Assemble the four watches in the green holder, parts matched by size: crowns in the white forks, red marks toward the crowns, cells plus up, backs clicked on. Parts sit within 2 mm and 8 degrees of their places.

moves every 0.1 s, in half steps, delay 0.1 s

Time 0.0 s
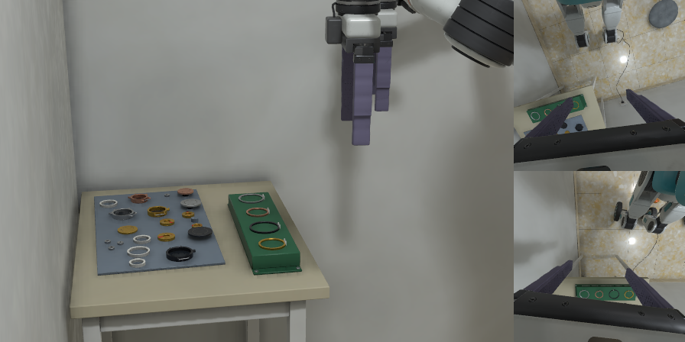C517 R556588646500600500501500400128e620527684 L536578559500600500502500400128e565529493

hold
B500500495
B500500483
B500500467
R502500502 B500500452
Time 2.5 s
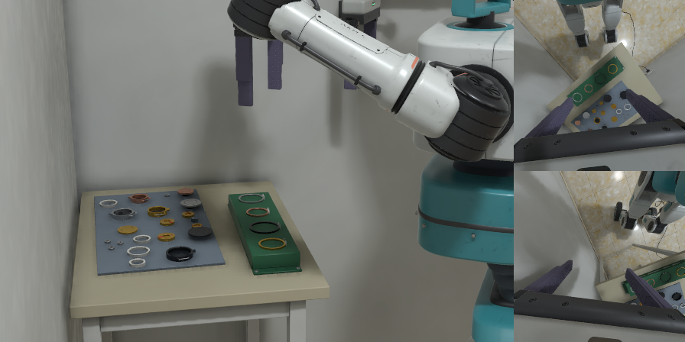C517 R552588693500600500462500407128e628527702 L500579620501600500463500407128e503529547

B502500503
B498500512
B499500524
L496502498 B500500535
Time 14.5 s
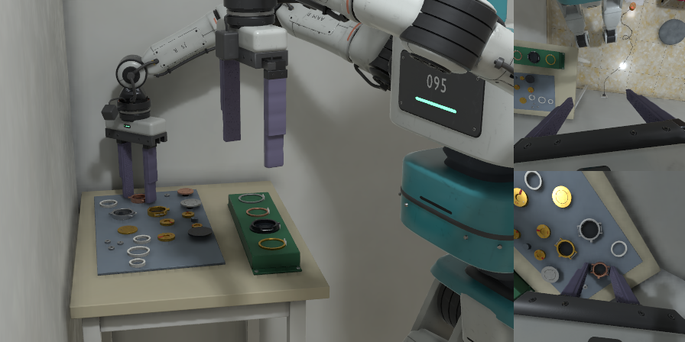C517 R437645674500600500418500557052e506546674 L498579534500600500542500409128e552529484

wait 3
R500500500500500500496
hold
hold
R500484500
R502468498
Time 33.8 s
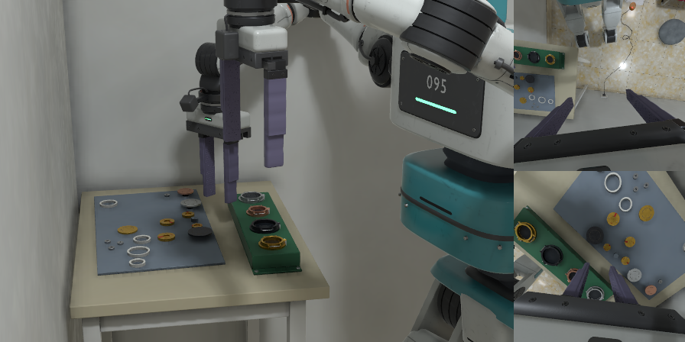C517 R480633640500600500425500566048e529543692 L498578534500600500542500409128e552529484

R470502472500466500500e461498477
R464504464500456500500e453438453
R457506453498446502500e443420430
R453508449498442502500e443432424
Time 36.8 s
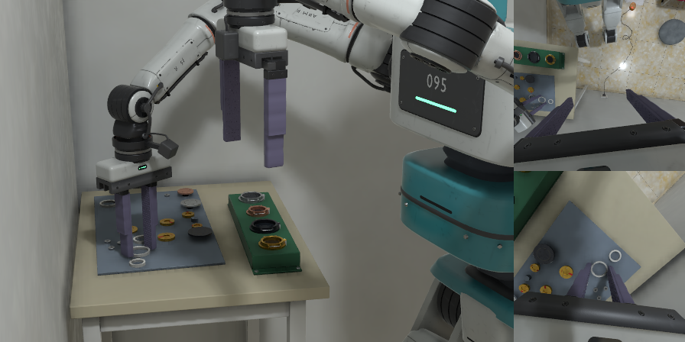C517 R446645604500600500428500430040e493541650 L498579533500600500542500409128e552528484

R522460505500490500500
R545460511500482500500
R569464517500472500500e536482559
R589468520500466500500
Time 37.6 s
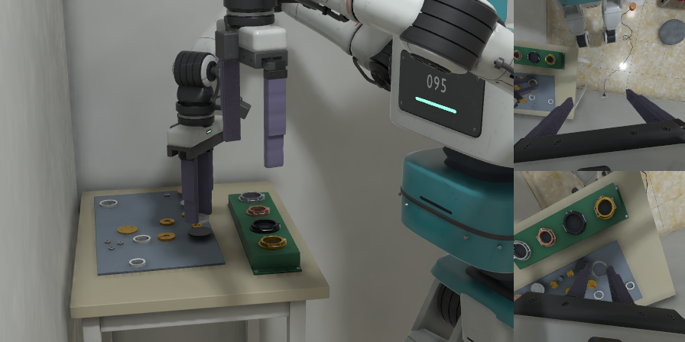C517 R476632611499600499463499407040e508535672 L498579533500600500542500409128e552529484

R605502525500458498500e546546563
R593502522500464498500e541556553
R573502517502472498500e530550538
R551500513502480498500e522538526
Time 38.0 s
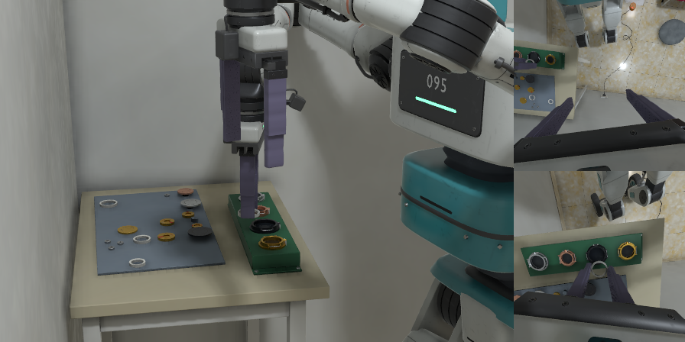C517 R498632616499600499492499400040e518545686 L498579534500600500542500409128e552529484

R526500508500488498500
hold
R502502502502500498500
hold
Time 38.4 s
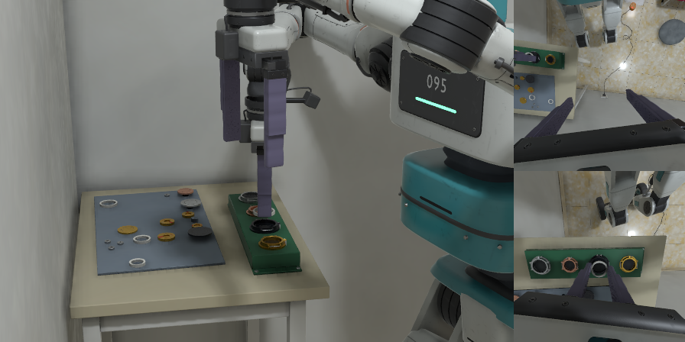C517 R502632618499600499500499400040e522551690 L498579534500600500542500409128e552529484

hold
hold
hold
R500514500
R500526500
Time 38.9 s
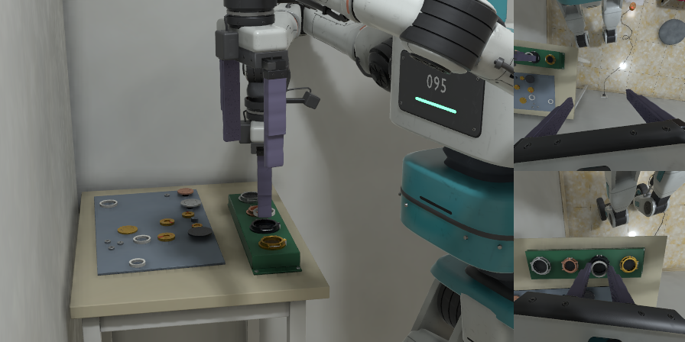C517 R502632618500600500499500400040e521550689 L498579533500600500542500409128e552529484

R500524500
R500516500
R500510500
R500504500500500500505
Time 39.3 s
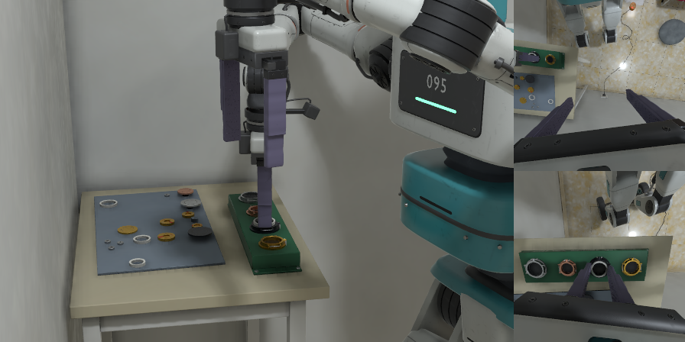C517 R503637618500600500499500400040e520550688 L498579533500600500542500409128e552529484

hold
hold
hold
hold
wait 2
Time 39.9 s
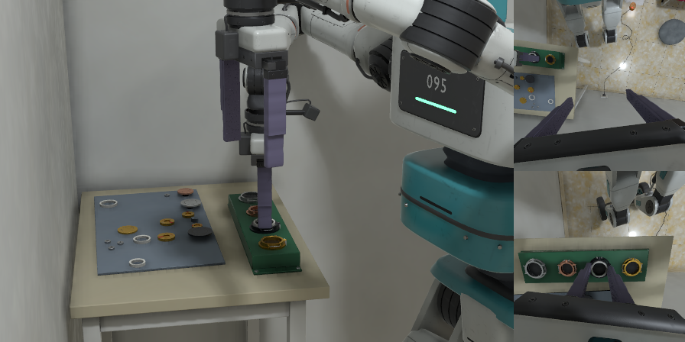C517 R503637618500600500499500400040e520550688 L498579534500600500542500409128e552529484

hold
hold
hold
R500490500
R498482498
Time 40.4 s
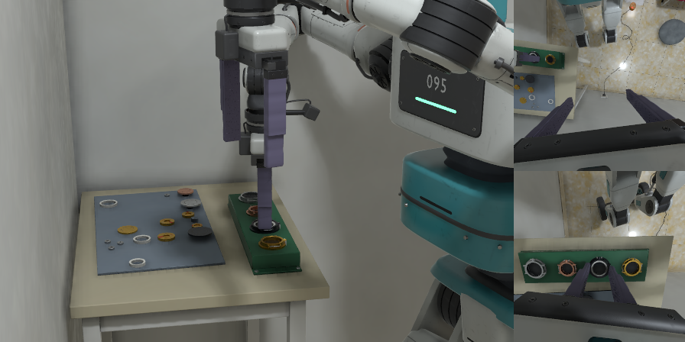C517 R503637618500600500499500400045e520550688 L498579533500600500542500409128e552529484

R479484491
R455490481500498500491
R432494469500496498500
R414496460500496500500
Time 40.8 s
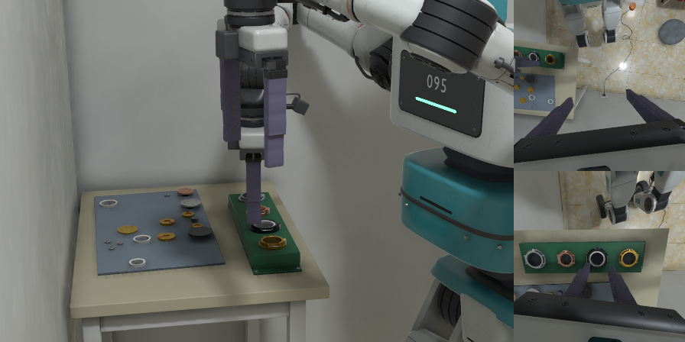C517 R496634615500600500500500400045e517544685 L498579534500600500542500409128e552529484

R401500453500494500500
R391506449498494502500
R389512448498494502500
R391516451498494502500e449514424
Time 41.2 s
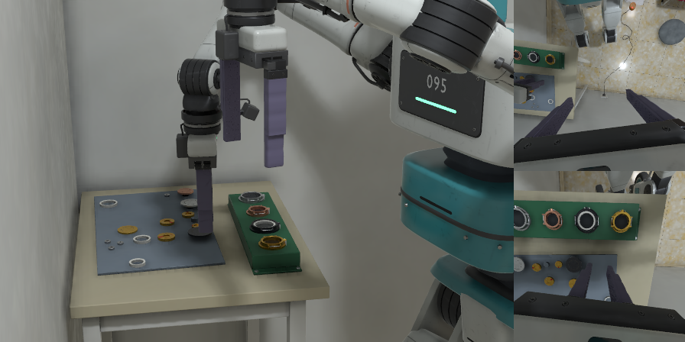C517 R473634604501600501504501400036e504534667 L498579533500600500542500409128e552529484

R399520455498494502500e455524431
R410520462500496502500e462526435
R428516469500496502500
R449512479
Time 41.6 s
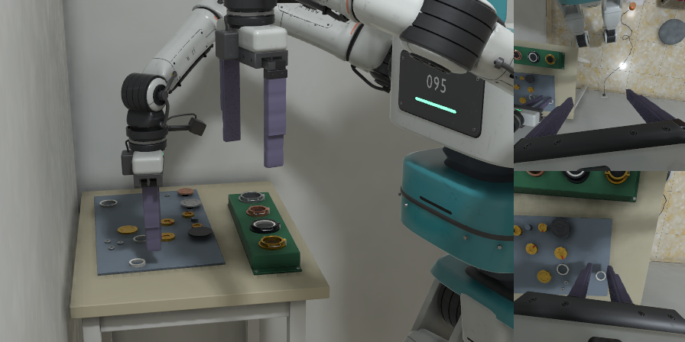C517 R452639594501600500509500400036e494538650 L498579533500600500542500409128e552529484

R472506492
R490502499
hold
hold
hold
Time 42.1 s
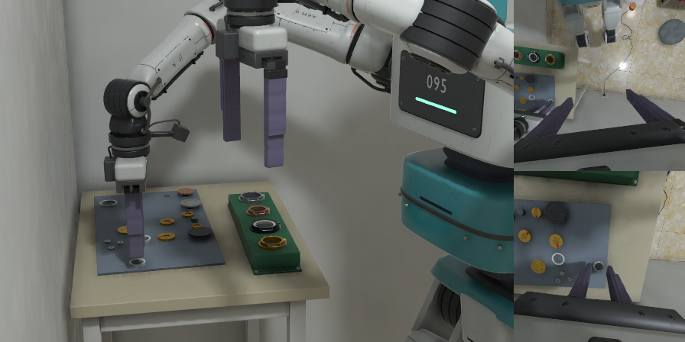C517 R447640592500600500509500400036e491541644 L498578534500600500542500409128e552529484

hold
hold
R500500502
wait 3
R500516502
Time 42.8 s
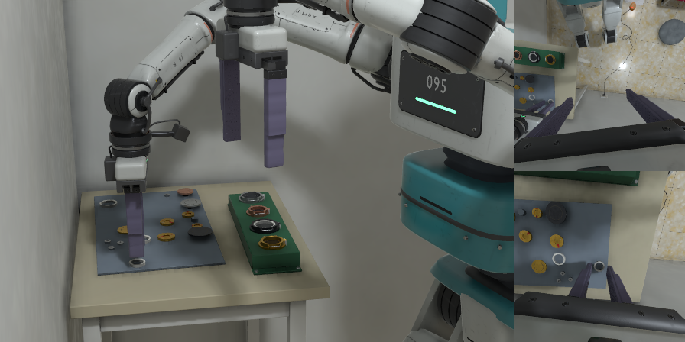C517 R447640592500600500509500400036e491541644 L498579534500600500542500409128e552529484

R500532502
R500528500
R500514500
hold
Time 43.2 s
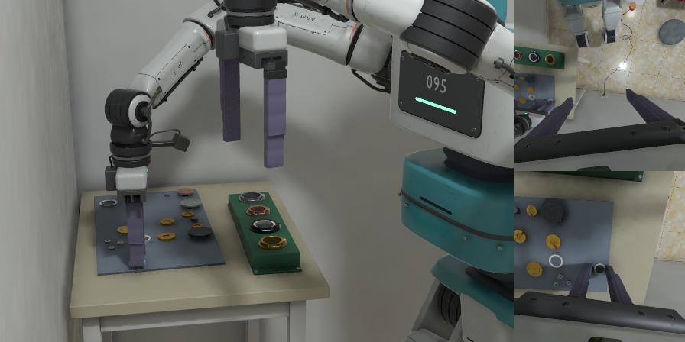C517 R447645592500600500509500400036e490543643 L498579534500600500542500409128e552529484

hold
R500500500500500500490
hold
hold
hold
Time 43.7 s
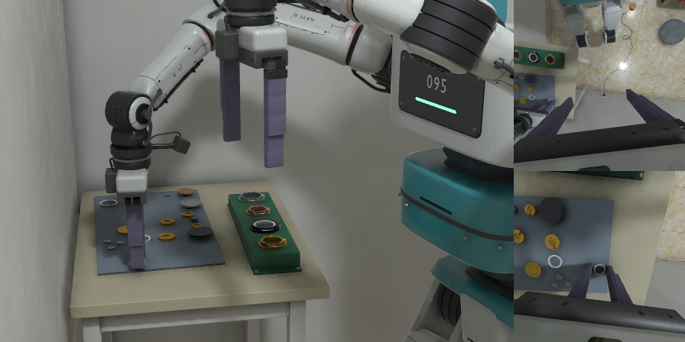C517 R447645593500600500509500400028e490543643 L498579533500600500542500409128e552529484

hold
hold
R500484500
R502468502
R517460513
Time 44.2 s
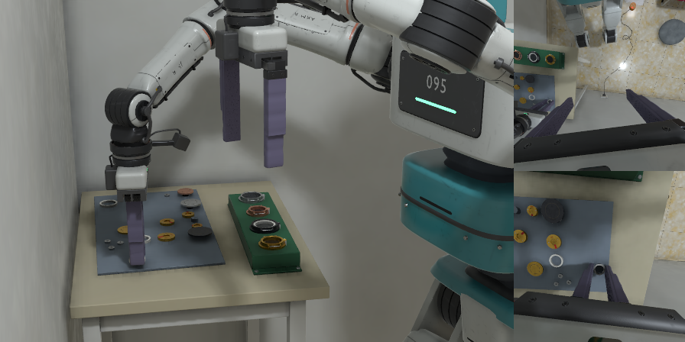C517 R447643593500600500509500400028e491543644 L498579533500600500542500409128e552529484

R534460530
R551462546
R566468557
R578478567
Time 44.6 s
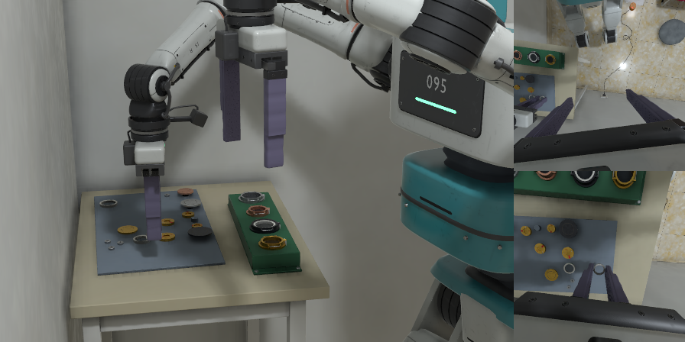C517 R456634600500600500509500400028e496537653 L498579533500600500542500409128e552529484

R583486574
R585494576
R585500574
R576502563e566568589
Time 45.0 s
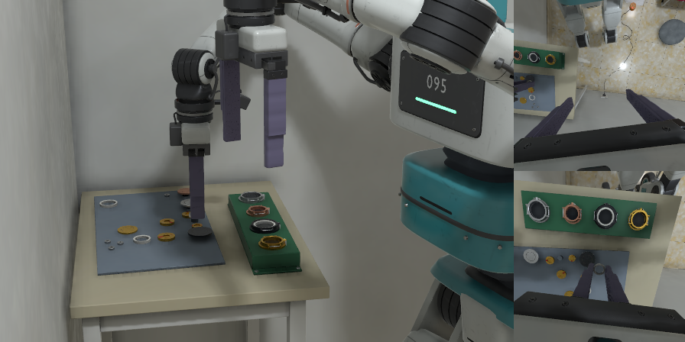C517 R474631616499600499509499400028e509537675 L498579533500600500542500409128e552529484

R564500556
R559500552
R555502546e561654544
R553502546e563650522
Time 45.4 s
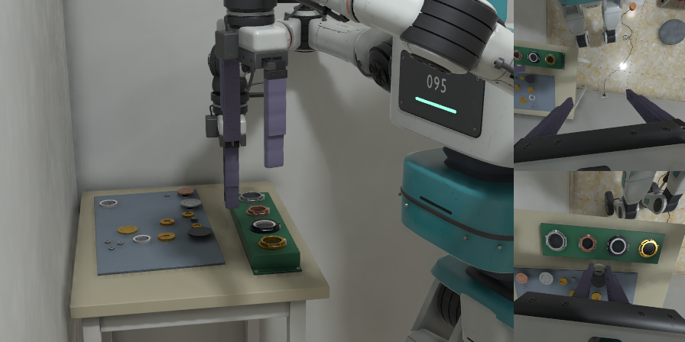C517 R489631628499600499510499400028e525559693 L498579534500600500542500409128e552529484

R549502547e562614508
R543502541e556570506
R532502530e540532505
R515502517
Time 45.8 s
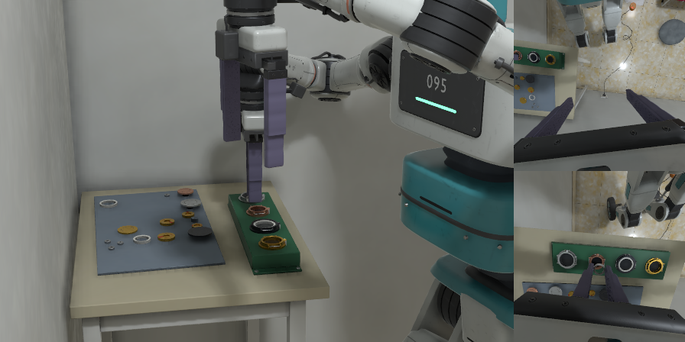C517 R499632636499600499509499400028e538587696 L498578534500600500542500409128e552529484

hold
hold
hold
hold
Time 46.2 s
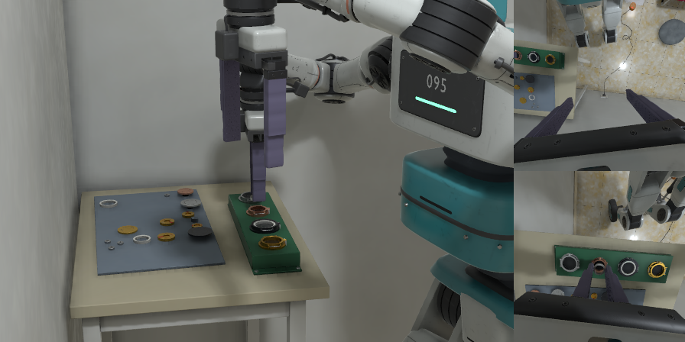C517 R500632638500600500509500400028e541588696 L498579533500600500542500409128e552529484

R500514500e506494504
R500528500e511488509
R502524502e510494505
R500514500e506500502
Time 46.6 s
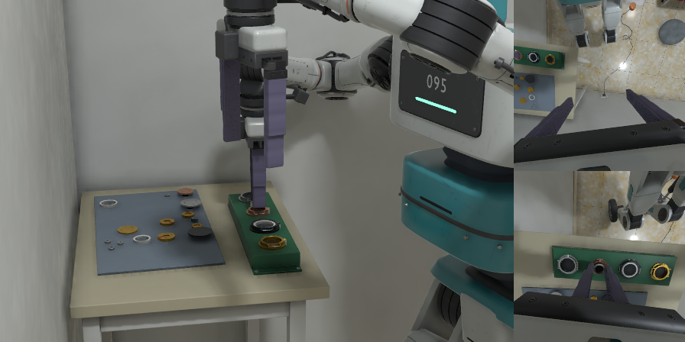C517 R500636638500600500509500400028e542586697 L498579533500600500542500409128e552529484

R500508498e504500502
R500506500500500500506
hold
hold
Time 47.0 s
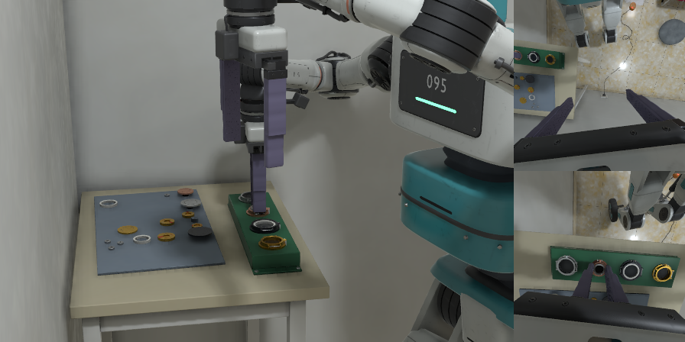C517 R500637638500600500509500400028e542586697 L498579533500600500542500409128e552529484

hold
hold
hold
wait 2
R500490500
